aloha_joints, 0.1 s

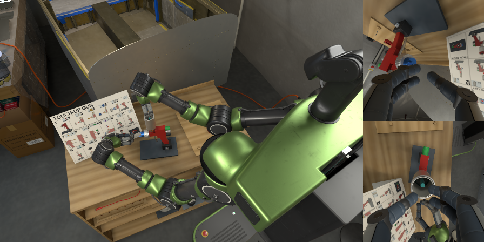R joints -45 60 59 -30 -96 -136, 606 232 1229, -6 -3 -100, -99 16 6, 17, tips 0 -18 146, 12 16 147, -12 17 147. L joints 32 21 88 44 -75 -155, 633 344 1075, 27 -80 -54, 86 45 -25, 11, tips 0 15 146, 12 -13 146, -12 -13 147. Torso joints 736. Base. Camera -84 457 2066, 52 -32 -79, -53 -85 -1
[0.556, 0.366, 1.532, 0.766, -1.302, -2.697, 0.09, 0.000, 0.015, 0.146, 0.012, -0.013, 0.146, -0.012, -0.013, 0.147, -0.787, 1.046, 1.037, -0.530, -1.675, -2.377, 0.14, 0.000, -0.018, 0.146, 0.012, 0.016, 0.147, -0.012, 0.017, 0.147, 0.736, 0.000, 0.000, 0.000]

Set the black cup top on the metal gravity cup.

[0.556, 0.366, 1.532, 0.766, -1.302, -2.697, 0.09, 0.000, 0.015, 0.146, 0.012, -0.014, 0.146, -0.012, -0.013, 0.147, -0.786, 1.053, 1.040, -0.532, -1.685, -2.380, 0.14, 0.000, -0.018, 0.146, 0.012, 0.017, 0.147, -0.012, 0.016, 0.147, 0.736, 0.000, 0.000, 0.000]
